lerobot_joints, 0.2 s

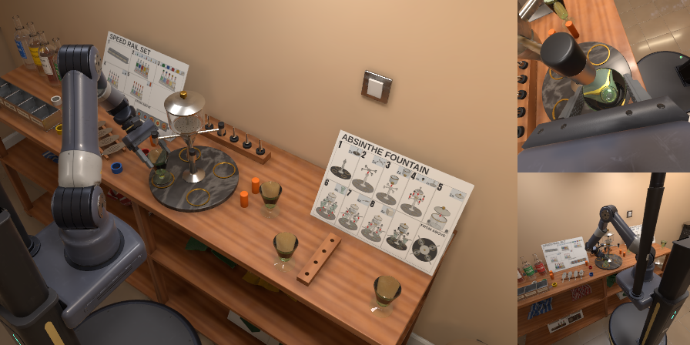R joints -36 52 87 -37 75 -33, 437 116 129, 0 -71 -70, -100 0 0, 72. Torso joints 539. Base. Camera -373 -870 1290, 58 41 -71, 58 -82 0
{"j1.pos": -36.0, "j2.pos": 52.0, "j3.pos": 87.4, "j4.pos": -36.7, "j5.pos": 74.6, "j6.pos": -32.9, "grip.pos": 66, "t1.pos": 539.0, "forward.pos": 0.0, "left.pos": 0.0, "turn_left.pos": 0.0}

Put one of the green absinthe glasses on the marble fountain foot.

{"j1.pos": -35.8, "j2.pos": 52.6, "j3.pos": 87.1, "j4.pos": -36.9, "j5.pos": 74.3, "j6.pos": -32.8, "grip.pos": 58, "t1.pos": 539.1, "forward.pos": 0.0, "left.pos": 0.1, "turn_left.pos": 0.0}
